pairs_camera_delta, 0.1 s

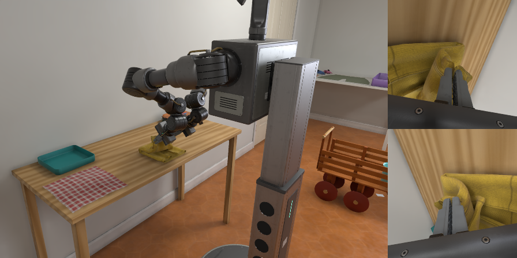R -103 27 1567, -62 47 62, 51 85 -13, 3. L -194 63 1464, -55 44 71, -51 -85 13, 4. Base. Camera 692, 3 -93 -36

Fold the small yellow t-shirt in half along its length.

R: position x=+8 y=+22 z=+2 rotation rx=+2.4 ry=-1.1 rz=+3.1 grip=-2 | L: position x=+8 y=+21 z=+2 rotation rx=+2.6 ry=-1.3 rz=+3.5 grip=-4 | base forward=+0 left=+0 turn_left=+0.0
